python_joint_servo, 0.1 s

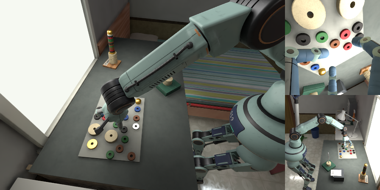R joints -23 50 72 -34 48 92, 616 169 74, 26 -29 -92, 63 -67 39, 63, tips 0 -16 133, 44 25 147, -44 25 147. Torso joints 263. Base. Camera 445 460 573, 12 -66 -74, -97 -24 5
arm.servo_j([-0.397, 0.871, 1.250, -0.602, 0.837, 1.601])
arm.gripper.move(0.063)
arm.move_thumb(0.000, -0.016, 0.133)
arm.move_index(0.044, 0.025, 0.147)
arm.move_middle(-0.044, 0.025, 0.147)
torso.move(0.263)
base.move(0.000, 0.000, 0.000)

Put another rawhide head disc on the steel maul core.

arm.servo_j([-0.421, 0.989, 1.021, -0.551, 0.906, 1.493])
arm.move_index(0.045, 0.025, 0.147)
